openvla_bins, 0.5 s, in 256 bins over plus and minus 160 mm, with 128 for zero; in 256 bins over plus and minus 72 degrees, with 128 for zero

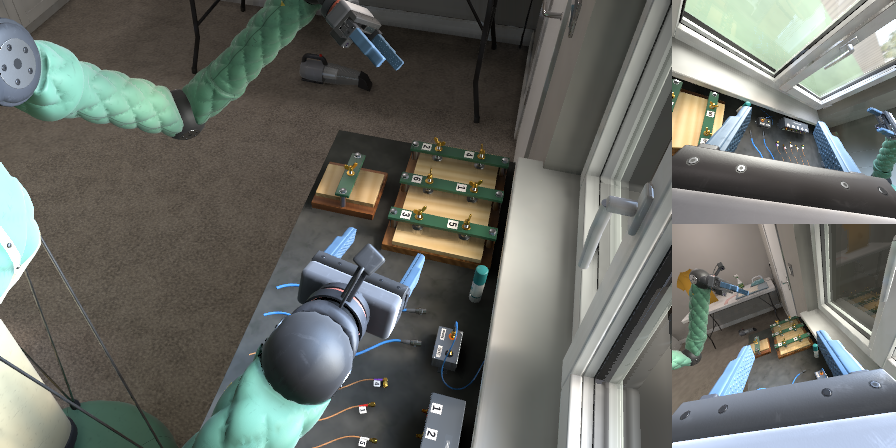R 57 34 781, 41 -46 79, 90 35 -26, 81. L 92 -295 1145, 61 77 -18, -45 15 -88, 81. Camera 1931, 0 -68 -73

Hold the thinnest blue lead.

149 175 206 119 132 141 137 163 227 115 136 95 142 136
